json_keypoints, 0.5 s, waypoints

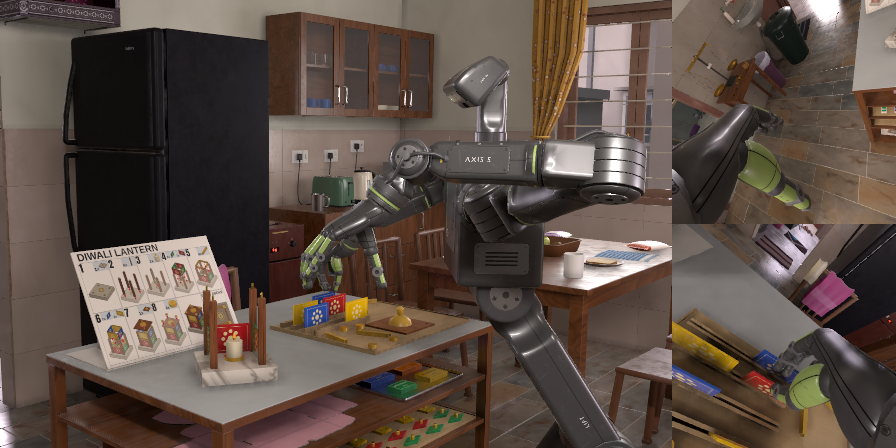R 377 -601 107, 0 1 -100, 78 -62 0, 15, tips 15 31 125, 23 62 126, 7 62 125, -10 40 66, -21 39 60. L 312 398 326, 1 0 -100, -100 0 -1, 96, tips 15 12 123, 21 -106 124, 4 -106 125, -13 -107 122, -28 -104 102. Base. Camera 285 1632 574, 3 -99 -12, -100 -4 1
{"right": {"points": [377.3, -602.1, 226.8, 363.5, -590.5, 106.9, 391.0, -612.4, 106.8], "thumb": [15.0, 31.4, 124.8], "index": [23.5, 61.5, 125.7], "middle": [6.8, 61.6, 125.5], "ring": [-9.9, 40.0, 65.9], "little": [-21.1, 39.0, 59.7]}, "left": {"points": [311.6, 398.3, 446.4, 254.4, 398.1, 326.0, 370.4, 398.1, 326.7], "thumb": [15.0, 12.0, 123.1], "index": [21.1, -105.7, 124.2], "middle": [4.0, -106.2, 125.3], "ring": [-12.5, -106.9, 121.5], "little": [-28.1, -104.4, 102.2]}, "base": [0.0, 0.0, 0.000]}

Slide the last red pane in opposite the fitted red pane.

{"right": {"points": [376.8, -602.1, 191.8, 363.8, -590.9, 71.8, 389.8, -611.9, 71.7], "thumb": [15.0, 32.4, 124.8], "index": [23.5, 60.5, 125.7], "middle": [6.8, 60.6, 125.5], "ring": [-9.9, 40.0, 65.8], "little": [-20.8, 38.9, 59.7]}, "left": {"points": [311.7, 398.2, 446.5, 254.4, 397.9, 326.1, 370.4, 397.9, 326.8]}, "base": [0.1, 0.0, 0.000]}
